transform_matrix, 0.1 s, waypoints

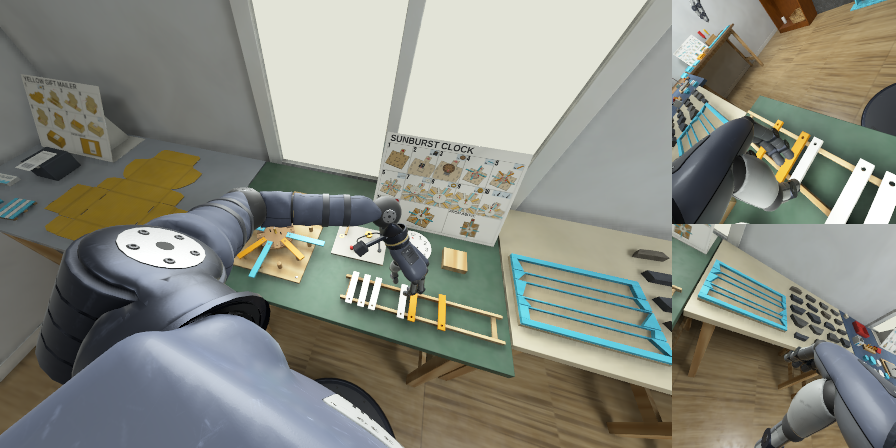R 351 -481 242, 0 0 -100, 100 0 0, 96, tips 15 -12 123, 21 106 124, 4 106 125, -13 107 122, -28 104 102. L 444 92 78, -1 -3 -100, 14 99 -3, 24, tips 15 -27 125, 24 -66 126, 7 -66 125, -10 -41 66, -21 -39 60. Base. Head 39 52. Camera 109 47 704, 48 39 -78, 63 -78 0
right matrix: -0.001 1.000 0.000 0.351 1.000 0.001 0.000 -0.481 0.000 0.000 -1.000 0.242; gripper: 0.096; thumb: 0.015 -0.012 0.123; index: 0.021 0.106 0.124; middle: 0.004 0.106 0.125; ring: -0.013 0.107 0.122; little: -0.028 0.104 0.102
left matrix: -0.991 0.137 -0.009 0.444 0.137 0.990 -0.027 0.092 0.006 -0.028 -1.000 0.078; gripper: 0.024; thumb: 0.015 -0.027 0.125; index: 0.024 -0.066 0.126; middle: 0.007 -0.066 0.125; ring: -0.010 -0.041 0.066; little: -0.021 -0.039 0.060
base: 0.000 0.000 0.000
head: 0.682 0.899

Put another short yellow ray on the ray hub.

right matrix: -0.012 1.000 0.012 0.351 1.000 0.012 -0.002 -0.481 -0.002 0.012 -1.000 0.242
left matrix: -0.948 -0.319 0.018 0.468 -0.320 0.946 -0.045 -0.017 -0.003 -0.049 -0.999 0.068; gripper: 0.025
